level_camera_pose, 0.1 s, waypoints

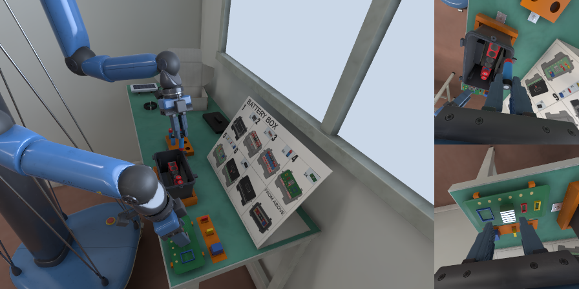R -48 553 349, 35 93 14, -37 0 93, 44. L -83 444 644, 21 93 -30, 82 0 57, 17. Base. Camera 621, 5 60 80, 100 -8 0
R488638337535593514463500593044 L479611411521593470582500557017 B500500500

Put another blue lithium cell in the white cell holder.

R488638337535593513465500594044 L478617392515592464593500538010
